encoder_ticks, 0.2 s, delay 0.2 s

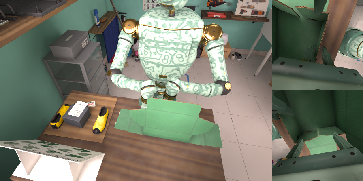R joints 55 15 -56 96 103 -141 25, 458 -65 97, 0 0 -100, 100 0 0, 96. L joints 54 22 -69 110 95 -115 26, 380 27 74, -2 -18 -98, -100 -2 3, 30. Torso joints 326. Base. Camera 1017 1 838, -70 -16 -70, -21 98 -1
2669,2215,1411,3136,3216,448,2335,96,2666,2301,1261,3298,3124,742,2341,30,326,0,0,2048

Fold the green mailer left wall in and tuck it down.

2660,2209,1415,3123,3205,454,2320,96,2721,2362,1284,3352,3219,711,2369,30,325,0,0,2048
